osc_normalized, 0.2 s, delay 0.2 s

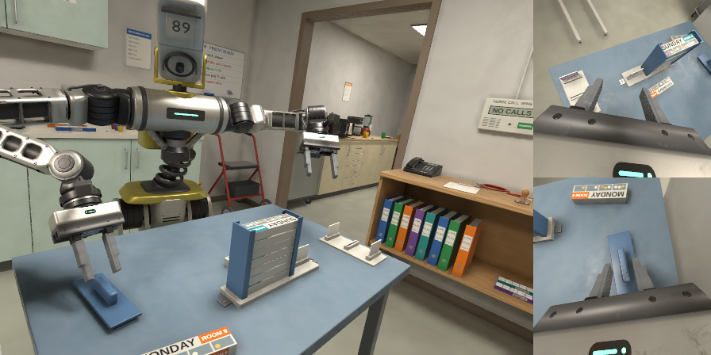R 442 -266 901, 62 17 -77, 26 -97 0, 36. L 431 280 1066, 61 -32 -72, -47 -88 0, 66. Base. Camera 989 -334 1232, -77 59 -24, 57 81 13

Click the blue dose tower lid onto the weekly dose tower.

[0.033, 0.007, -0.060, 0.000, -0.001, 0.014, 0.35, 0.000, 0.000, 0.000, 0.000, 0.000, 0.000, -0.20, 0.000, 0.000, 0.000]
